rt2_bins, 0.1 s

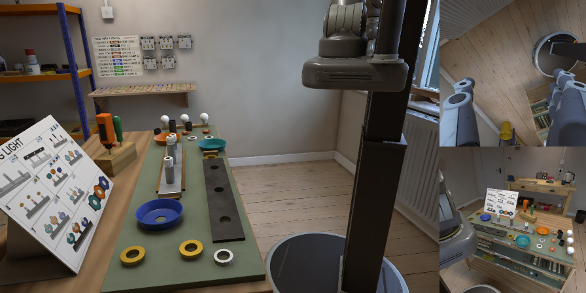R -46 -599 332, 0 0 -100, 0 100 0, 152, tips 0 -92 176, 30 90 178, 0 90 178, -30 90 178. Base. Camera 20 1106 476, 39 -85 -35, -91 -40 -3

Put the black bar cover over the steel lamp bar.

0 128 128 128 128 128 128 0 128 128 128 128 128 128 128 128 128 128 128 128 148 128 136
